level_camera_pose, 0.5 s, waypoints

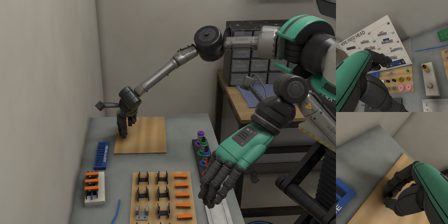R -171 804 1356, 0 100 0, -25 0 97, 6, tips 15 36 124, 24 57 126, 6 56 125, -10 40 66, -21 39 59. L 119 506 649, 0 100 0, 90 0 44, 96, tips 15 12 123, 21 -106 124, 4 -106 125, -13 -107 122, -28 -104 102. Base. Camera 827, 0 47 89, 100 0 0
R457701589500600500475500597006t500500500i500500500m500500500r500500500l500500500 L530626412500600500590500544096t500500500i500500500m500500500r500500500l500500500 B500500500

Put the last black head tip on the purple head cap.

R460691588499600500475499597001t501507498i499495499m500499499r500500496l500501496
